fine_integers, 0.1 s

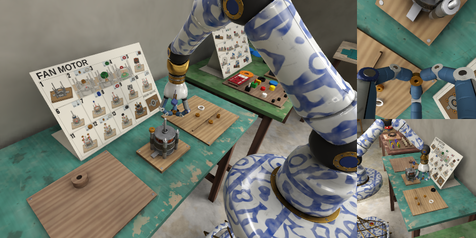R 543 29 66, 0 0 -100, 95 30 0, 15, tips 0 -16 132, 14 7 132, -14 7 132. Base. Camera 65 449 542, 58 -54 -62, -63 -77 8
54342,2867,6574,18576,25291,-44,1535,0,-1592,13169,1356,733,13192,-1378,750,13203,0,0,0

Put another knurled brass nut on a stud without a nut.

53248,4774,8193,16520,26676,-21,47,0,-1323,13012,998,509,12948,-948,521,12923,8,9,1
